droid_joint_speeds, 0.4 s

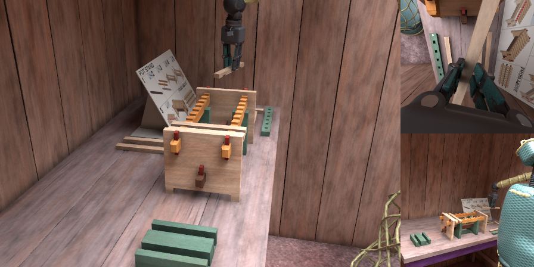R joints 137 53 26 102 -68 -63 -40, 725 -453 260, 2 -2 -100, 93 -37 2, 23. Torso joints 727. Base. Camera 611 1066 621, 14 -91 -40, -99 -16 0

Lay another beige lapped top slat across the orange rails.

[0.12, -0.28, 0.02, 0.17, 0.09, 0.09, 0.98, 1.00, -0.003, 0.000, 0.000, 0.000]
